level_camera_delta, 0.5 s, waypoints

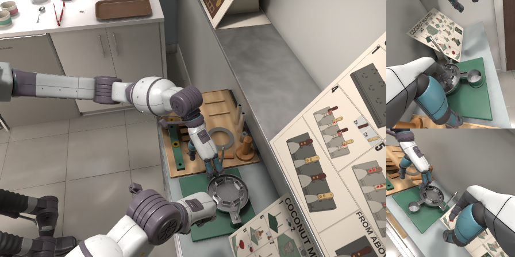R 18 783 335, 0 100 0, 84 0 54, 16, tips 21 32 153, 23 84 155, 9 54 93. L 47 906 602, 0 100 -2, -64 1 77, 79, tips 21 -4 153, 30 -104 155, 6 -103 154. Base. Camera 1027, 1 76 65, 100 -2 0

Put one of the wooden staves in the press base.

R500500500500500500489t501509498i501489498m500500496 L483515552501526500463t500479500i500516500m500516500 B500500500
